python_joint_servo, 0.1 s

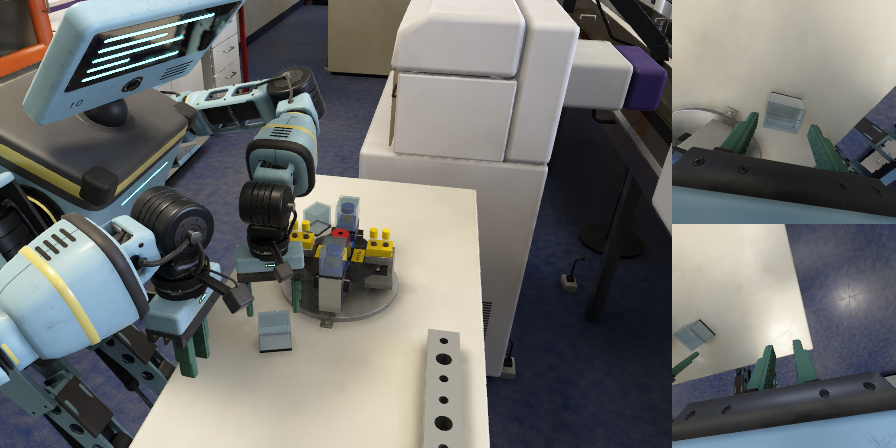R joints 139 70 -91 126 108 -101 62, 382 -315 194, 0 0 -100, -6 -100 0, 25. L joints 134 1 -104 96 106 -75 20, 412 -71 89, 0 1 -100, -95 -32 -1, 69. Torso joints 399. Base. Camera 657 -808 727, -15 84 -52, 98 19 1
right.servo_j([2.423, 1.218, -1.580, 2.201, 1.880, -1.765, 1.077])
right.gripper.move(0.025)
left.servo_j([2.341, 0.011, -1.820, 1.669, 1.845, -1.314, 0.342])
left.gripper.move(0.069)
torso.move(0.399)
base.move(0.000, 0.000, 0.000)

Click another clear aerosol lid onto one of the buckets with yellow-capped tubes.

left.servo_j([2.336, 0.010, -1.825, 1.669, 1.839, -1.310, 0.343])
